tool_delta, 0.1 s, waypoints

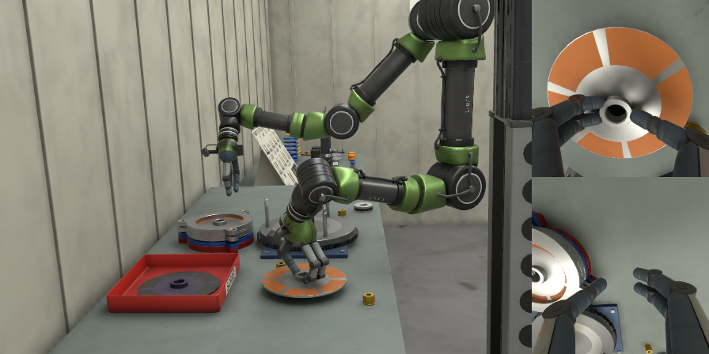R -130 407 1817, -1 100 -3, 13 3 99, 36, tips 0 -28 146, 12 26 147, -12 26 147. L 51 496 1272, 3 100 -4, -60 5 80, 30, tips 0 19 126, 12 -26 131, -12 -28 131. Base. Camera 519, -1 20 98, 100 6 0

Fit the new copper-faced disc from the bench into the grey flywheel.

R500500501499500501501t500500500i500501500m500501500 L500499470495500500485t500482490i500519491m500521490 B500500500
